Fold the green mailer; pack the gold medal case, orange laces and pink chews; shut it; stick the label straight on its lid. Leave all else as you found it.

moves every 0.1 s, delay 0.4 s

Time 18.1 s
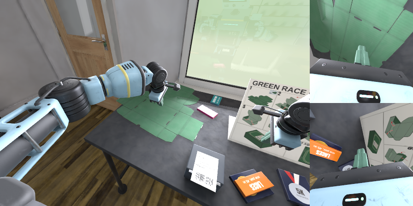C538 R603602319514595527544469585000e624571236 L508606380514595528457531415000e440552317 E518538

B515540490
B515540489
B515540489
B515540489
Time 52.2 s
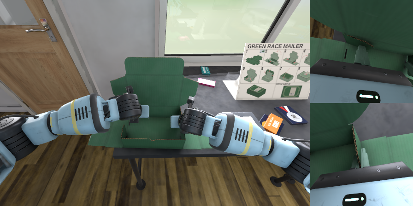C546 R529625337499581558600501500003e601586276 L481619343503584554600500495000e407574288 E500546

L482462466486506487500e461483486
L466475473483507482500
L454488483482506480500
L443497492483506478500
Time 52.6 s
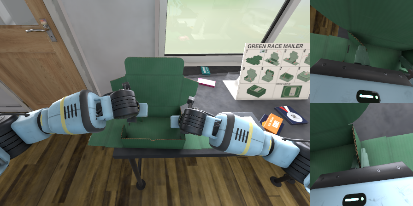C546 R529625337499581558600501500003e601586276 L480609336505584553600498494000e405572288 E500546

L439503497485505478500
L435505500486505478500
L436505501486505478500
L437506501487504478500
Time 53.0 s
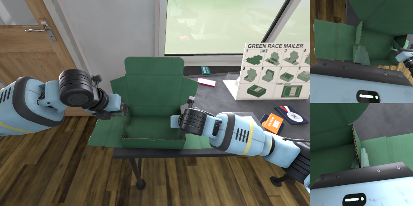C546 R529625337499581558600501500003e601586276 L467600326527590533596475489000e384567277 E500546

L439509500487504479500e491500482
L454525500490503483500
L474546500495502488500
L491560500498501493500
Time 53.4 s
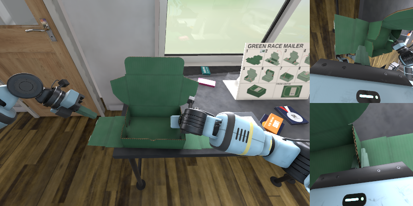C546 R529625337499581558600501500003e601586276 L438601326560579509580440493000e367566256 E500546

L498561501499501496500
L508553500500500498500
L517542500500500499500e511517505
L526523500
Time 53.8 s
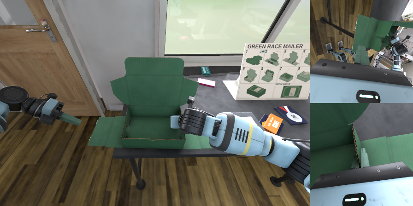C546 R529625337499581558600501500003e601587276 L421615326577564498564423498000e365570251 E500546

L530504501
L525489501
L515477501
L507471501
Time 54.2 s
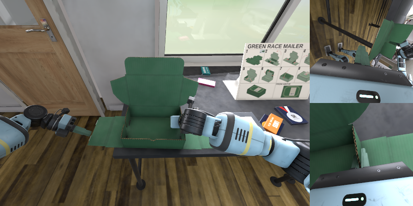C546 R529625337499581558600501500003e601586276 L425635326579561498561421498000e371580253 E500546

L507470501
L507471501
L505471501
L503480501
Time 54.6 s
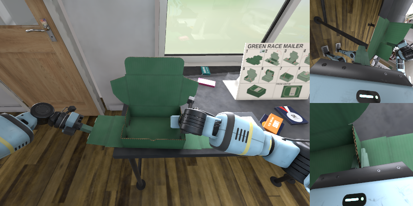C546 R529625337499581558600501500003e601586276 L433630326579561498561421498000e371580254 E500546

hold
hold
hold
hold
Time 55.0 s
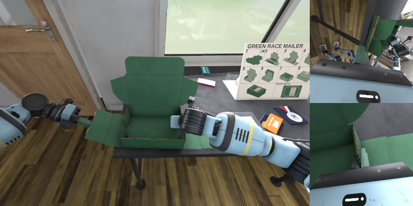C546 R529625337499581558600501500003e601586276 L436617325579561498561421498000e369576254 E500546

hold
hold
L500501503
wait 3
L509488500
